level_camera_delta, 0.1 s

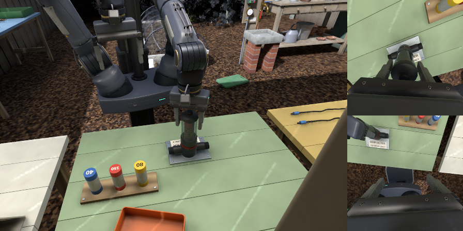R -167 239 608, 0 100 0, -93 0 -37, 110. L 40 416 515, 0 100 0, -96 0 28, 63. Base. Camera 559, -1 60 80, 100 2 0

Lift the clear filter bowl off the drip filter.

R500500500 L500500501500552500500 B500500500
